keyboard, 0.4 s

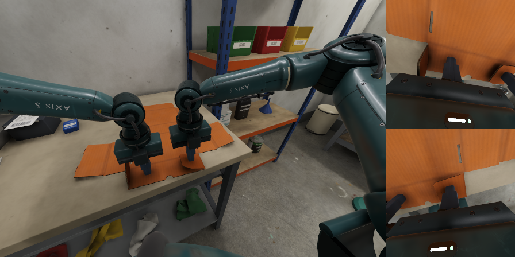R -8 337 301, 1 100 0, 95 -1 30, 0. L -140 349 258, -1 100 1, 95 0 32, 0. Base. Camera 1214, 0 60 80, 100 0 0

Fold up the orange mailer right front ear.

R> d9 r3 w3
